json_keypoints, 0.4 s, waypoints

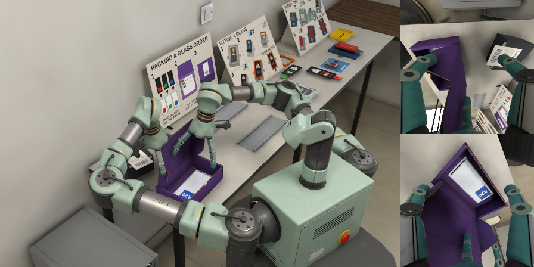R 500 52 163, 11 16 -98, -66 75 5, 142, tips 0 -82 146, 71 41 147, -71 41 147. L 538 189 175, 17 -17 -97, 69 72 0, 124, tips 0 70 146, 61 -35 146, -60 -35 147. Base. Camera -509 704 1134, 67 -44 -60, -55 -83 0
{"right": {"points": [486.3, 33.0, 280.3, 553.4, -8.5, 158.9, 445.7, 112.4, 166.2], "thumb": [0.0, -82.2, 146.1], "index": [71.2, 41.4, 146.8], "middle": [-70.8, 40.9, 146.6]}, "left": {"points": [517.1, 209.1, 291.2, 587.5, 240.4, 174.4, 487.6, 136.9, 175.0], "thumb": [0.0, 70.0, 146.4], "index": [60.8, -34.7, 146.5], "middle": [-60.2, -35.3, 146.9]}, "base": [0.0, 0.0, 0.000]}

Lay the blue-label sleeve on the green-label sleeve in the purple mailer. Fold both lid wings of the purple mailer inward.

{"right": {"points": [473.2, 28.0, 276.2, 547.5, -1.7, 155.6, 421.9, 100.5, 161.9], "thumb": [0.0, -80.2, 147.1], "index": [70.7, 41.0, 146.7], "middle": [-70.7, 41.0, 146.2]}, "left": {"points": [515.1, 194.8, 288.2, 587.8, 222.1, 172.2, 486.1, 122.4, 172.5], "thumb": [0.0, 70.3, 146.3], "index": [57.5, -36.4, 146.7], "middle": [-60.1, -35.7, 146.8]}, "base": [-0.1, 0.2, 0.000]}
